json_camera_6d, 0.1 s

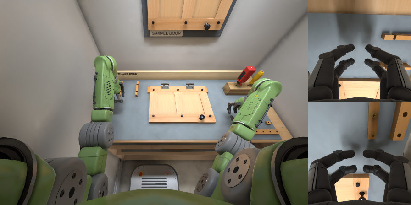R 483 80 702, 0 55 83, 0 83 -55, 14, tips 19 -16 130, 18 14 130, -18 14 130, -18 -14 130. L -219 -30 727, 0 56 83, 0 -83 56, 22, tips 19 19 146, 18 -19 147, -18 -20 147, -18 20 146. Base. Head 0 56. Camera 689, 0 -56 -83
{"right": {"position": [0.483, 0.080, 0.702], "rotation": [1.000, -0.004, 0.002, 0.005, 0.832, -0.554], "gripper": 0.014, "thumb": [0.019, -0.016, 0.130], "index": [0.018, 0.014, 0.130], "middle": [-0.018, 0.014, 0.130], "ring": [-0.018, -0.014, 0.130]}, "left": {"position": [-0.219, -0.030, 0.727], "rotation": [-1.000, -0.001, 0.003, 0.003, -0.830, 0.557], "gripper": 0.022, "thumb": [0.019, 0.019, 0.146], "index": [0.018, -0.019, 0.147], "middle": [-0.018, -0.020, 0.147], "ring": [-0.018, 0.020, 0.146]}, "base": [0.000, 0.000, 0.000], "head": [-0.002, 0.978]}

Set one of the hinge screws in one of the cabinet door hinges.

{"right": {"position": [0.501, 0.104, 0.693], "rotation": [1.000, -0.005, -0.001, 0.004, 0.830, -0.557], "gripper": 0.016, "thumb": [0.019, -0.016, 0.131], "index": [0.018, 0.016, 0.131], "middle": [-0.018, 0.016, 0.131], "ring": [-0.018, -0.016, 0.131]}, "left": {"position": [-0.220, -0.030, 0.727], "rotation": [-1.000, -0.001, 0.002, 0.002, -0.831, 0.557], "gripper": 0.023, "thumb": [0.019, 0.019, 0.147], "index": [0.018, -0.019, 0.147], "middle": [-0.018, -0.020, 0.147], "ring": [-0.018, 0.020, 0.146]}, "base": [0.000, 0.000, 0.000], "head": [-0.002, 0.977]}
